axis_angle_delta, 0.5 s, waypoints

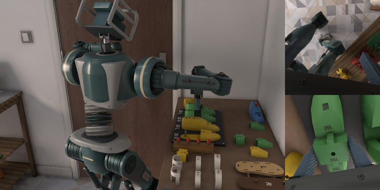R 474 -274 56, -1 0 -100, -93 -36 1, 54. L 250 120 202, 0 -1 -100, 70 -71 1, 110. Base. Camera -965 -794 716, 79 49 -36, 51 -86 -4

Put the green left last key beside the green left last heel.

right position: 0.0 0.0 -2.7; gripper: 4.1
base: 0.0 0.0 0.0
